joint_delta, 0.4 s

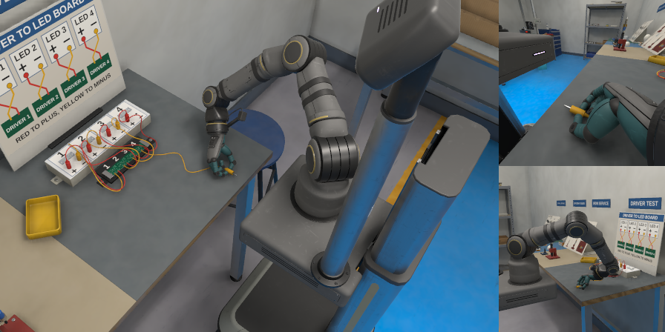R joints 45 64 39 97 -4 73 -82, 329 15 -2, -67 1 -75, 2 100 0, 3, tips 15 27 90, 15 48 91, 5 37 61. Torso joints 540. Base. Camera -154 730 1117, 32 -54 -78, -81 -58 7

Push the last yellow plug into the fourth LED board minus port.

R509473512515510511506497t500502500i500498500m500500496 B500500500
